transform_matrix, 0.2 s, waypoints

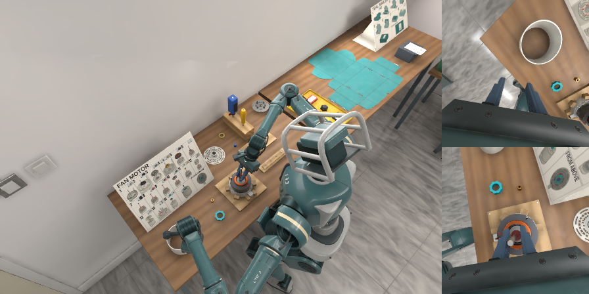R 349 18 904, 13 43 -89, 96 -27 1, 21. L 320 414 961, 0 0 -100, 39 -92 0, 43. Base. Camera -11 625 2147, 35 -46 -82, -83 -56 -4
right matrix: 0.234 0.964 0.127 0.349 0.861 -0.266 0.433 0.018 0.451 0.008 -0.892 0.904; gripper: 0.021
left matrix: 0.922 0.388 -0.002 0.320 0.388 -0.922 0.001 0.414 -0.001 -0.002 -1.000 0.961; gripper: 0.043
base: 0.000 0.000 0.000

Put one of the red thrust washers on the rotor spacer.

right matrix: 0.234 0.964 0.126 0.350 0.861 -0.266 0.432 0.018 0.451 0.008 -0.893 0.898; gripper: 0.020
